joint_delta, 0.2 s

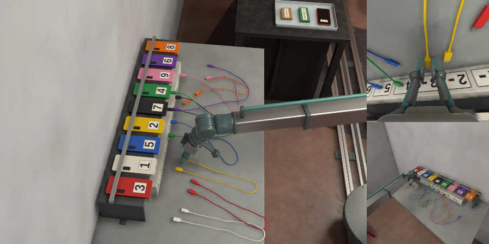R joints -12 87 228 228 -9 -69 27, 1020 180 35, 33 -7 -94, 22 97 0, 12. Torso joints 613. Base. Camera 903 1226 1434, 8 -66 -75, -99 -11 0

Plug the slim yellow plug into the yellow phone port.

R506529500500515477452488 B500500500
